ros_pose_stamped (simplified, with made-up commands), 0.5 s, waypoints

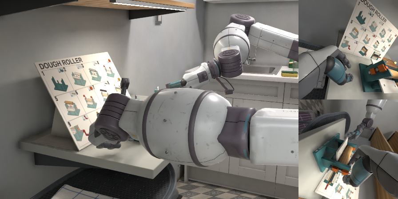R 683 174 1008, 93 -3 -36, 3 100 -1, 22, tips 22 29 153, 22 88 155, 9 54 85. L 697 469 923, -6 -86 -51, -95 -10 28, 24, tips 22 -36 153, 30 -80 155, 6 -80 155. Base. Camera 235 1229 1249, 43 -87 -23, -90 -44 0
right_pose: {position: {x: 0.6826, y: 0.1744, z: 1.0076}, orientation: {x: 0.011, y: 0.826, z: -0.013, w: 0.564}}
right_gripper: {position: 0.0219}
right_thumb: {thumb_x: 0.0222, thumb_y: 0.0287, thumb_z: 0.1530}
right_index: {index_x: 0.0224, index_y: 0.0876, index_z: 0.1545}
right_middle: {middle_x: 0.0091, middle_y: 0.0544, middle_z: 0.0845}
left_pose: {position: {x: 0.6969, y: 0.4687, z: 0.9227}, orientation: {x: 0.690, y: -0.527, z: 0.274, w: 0.414}}
left_gripper: {position: 0.0238}
left_thumb: {thumb_x: 0.0215, thumb_y: -0.0357, thumb_z: 0.1534}
left_index: {index_x: 0.0298, index_y: -0.0799, index_z: 0.1549}
left_middle: {middle_x: 0.0059, middle_y: -0.0800, middle_z: 0.1547}
base: {forward: 0.0000, left: 0.0000, turn_left: 0.000}

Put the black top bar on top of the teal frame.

right_pose: {position: {x: 0.6351, y: 0.1618, z: 1.0290}, orientation: {x: 0.042, y: 0.839, z: -0.030, w: 0.541}}
right_gripper: {position: 0.0376}
right_thumb: {thumb_x: 0.0213, thumb_y: 0.0173, thumb_z: 0.1530}
right_index: {index_x: 0.0209, index_y: 0.0983, index_z: 0.1545}
right_middle: {middle_x: 0.0081, middle_y: 0.0540, middle_z: 0.0917}
left_pose: {position: {x: 0.6973, y: 0.4687, z: 0.9231}, orientation: {x: 0.690, y: -0.531, z: 0.270, w: 0.410}}
left_gripper: {position: 0.0239}
left_thumb: {thumb_x: 0.0217, thumb_y: -0.0357, thumb_z: 0.1535}
left_index: {index_x: 0.0298, index_y: -0.0802, index_z: 0.1549}
left_middle: {middle_x: 0.0059, middle_y: -0.0797, middle_z: 0.1544}
base: {forward: 0.0003, left: 0.0002, turn_left: 0.000}
